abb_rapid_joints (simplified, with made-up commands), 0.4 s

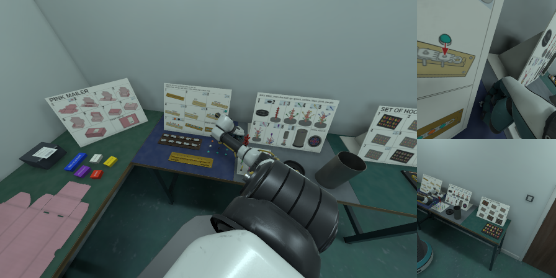R joints 5 43 74 6 -90 102, 326 -637 -3, 0 0 -100, -34 -94 0, 0, tips 18 40 106, 19 53 108, 6 43 69, -10 40 61, -21 40 55. Torso joints 412. Base. Head -48 47. Camera 47 -66 664, 45 -51 -74, -75 -66 0
MoveAbsJ [5.3,42.6,74.4,5.9,-90.4,101.7], v10, fine, tool0;
g_MoveTo 0.0;
Set_thumb [17.6,39.6,106.3];
Set_index [19.3,52.6,108.0];
Set_middle [6.4,43.2,68.9];
Set_ring [-9.8,39.9,61.1];
Set_little [-21.0,40.2,55.2];
Set_torso [411.7];
Set_base [0.0,0.0,0.0];
Set_head [-48.4,46.9];

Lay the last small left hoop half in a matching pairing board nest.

MoveAbsJ [4.6,44.1,76.9,7.5,-92.4,102.0], v40, fine, tool0;
Set_thumb [17.6,41.7,105.3];
Set_index [19.9,49.2,106.2];
Set_middle [6.4,43.6,67.5];
Set_ring [-9.9,40.8,60.6];
Set_little [-20.7,40.2,54.7];
Set_base [0.0,0.1,0.0];
